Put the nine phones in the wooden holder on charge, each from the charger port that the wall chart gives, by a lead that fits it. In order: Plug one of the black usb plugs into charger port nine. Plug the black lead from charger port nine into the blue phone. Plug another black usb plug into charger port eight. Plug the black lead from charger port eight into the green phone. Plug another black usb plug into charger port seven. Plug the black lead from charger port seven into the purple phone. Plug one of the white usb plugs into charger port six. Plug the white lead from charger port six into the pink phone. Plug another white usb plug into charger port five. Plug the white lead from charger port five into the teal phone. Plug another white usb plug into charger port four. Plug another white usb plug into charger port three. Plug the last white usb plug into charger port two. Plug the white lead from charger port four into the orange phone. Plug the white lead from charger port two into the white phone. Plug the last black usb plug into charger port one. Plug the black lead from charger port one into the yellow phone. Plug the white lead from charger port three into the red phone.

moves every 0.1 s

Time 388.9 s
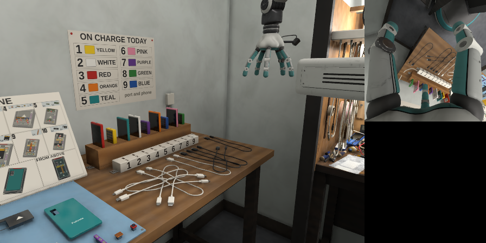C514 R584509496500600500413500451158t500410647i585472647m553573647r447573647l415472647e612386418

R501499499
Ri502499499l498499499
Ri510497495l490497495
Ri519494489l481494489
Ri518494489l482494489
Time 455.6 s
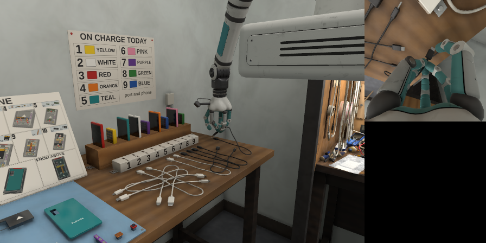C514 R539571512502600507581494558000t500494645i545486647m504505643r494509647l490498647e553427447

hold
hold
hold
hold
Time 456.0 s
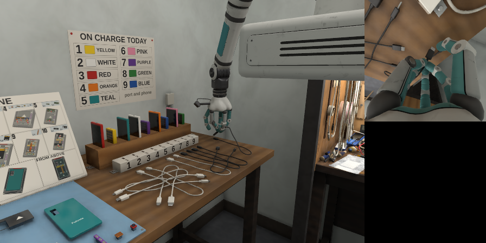C514 R539571512502600507581494558000t500494645i548484647m504505643r494509647l490498647e553427447

hold
hold
hold
hold
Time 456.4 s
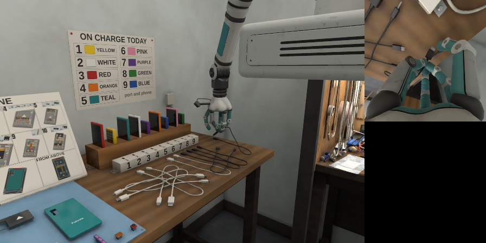C514 R539571512502600507581494558000t500494645i548484647m504505643r494509647l490498647e553427447

hold
hold
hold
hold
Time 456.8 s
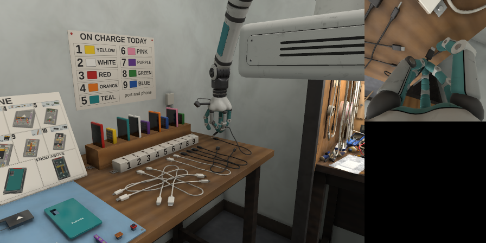C514 R539571512502600507581494558000t500494645i548484647m504505643r494509647l490498647e553427447

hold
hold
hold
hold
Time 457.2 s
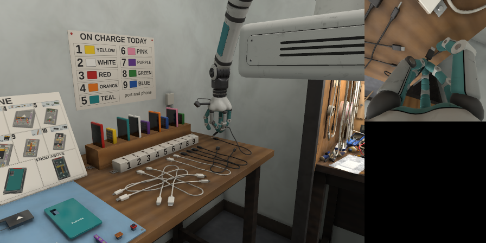C514 R539571512502600507581494558000t500494645i548484647m504505643r494509647l490498647e553427447

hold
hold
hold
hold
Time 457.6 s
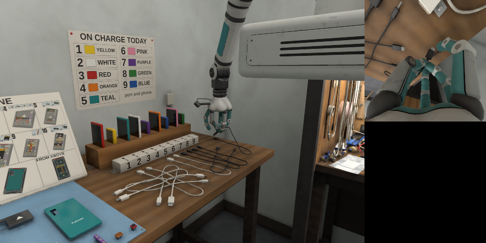C514 R539571512502600507581494558000t500494645i548484647m504505643r494509647l490498647e553427447

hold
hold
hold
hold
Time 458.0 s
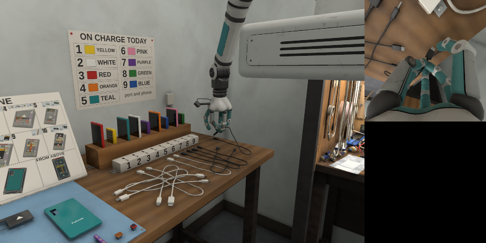C514 R539571512502600507581494558000t500494645i548484647m504505643r494509647l490498647e553427447

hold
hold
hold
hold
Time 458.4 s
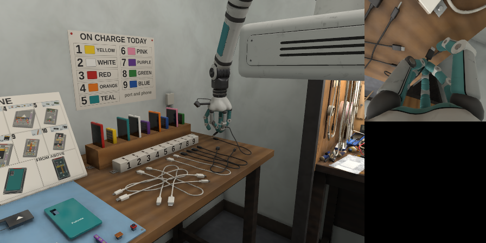C514 R539571512502600507581494558000t500494645i548484647m504505643r494509647l490498647e553427447

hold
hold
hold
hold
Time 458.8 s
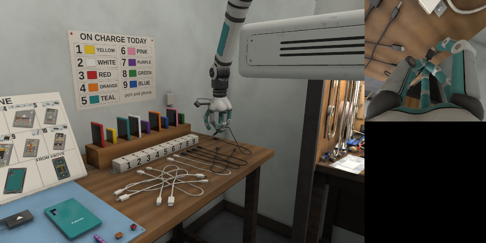C514 R539571512502600507581494558000t500494645i548484647m504505643r494509647l490498647e553427447

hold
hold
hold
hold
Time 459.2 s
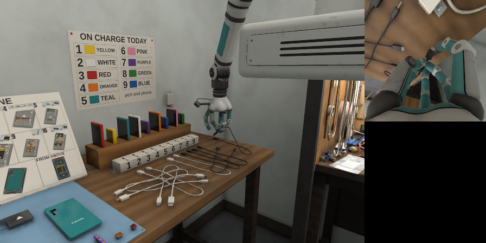C514 R539571512502600507581494558000t500494645i548484647m504505643r494509647l490498647e553427447

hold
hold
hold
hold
